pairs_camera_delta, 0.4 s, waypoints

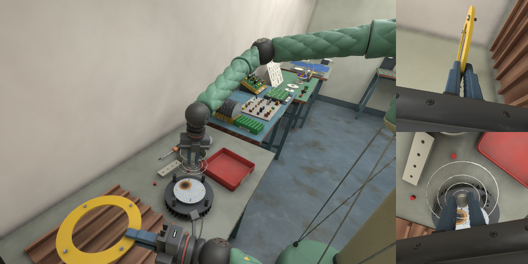R -22 115 828, -10 84 53, 99 3 13, 19. L -158 247 491, -97 -19 14, -9 84 53, 7. Base. Camera 658, 9 -84 -53

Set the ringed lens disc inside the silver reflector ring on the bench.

R: position x=+5 y=-67 z=+123 rotation rx=+0.2 ry=+0.1 rz=-0.1 grip=-5 | L: position x=+0 y=+0 z=-1 rotation rx=+0.1 ry=-0.3 rz=+0.4 grip=-7 | base forward=+0 left=+0 turn_left=+0.0
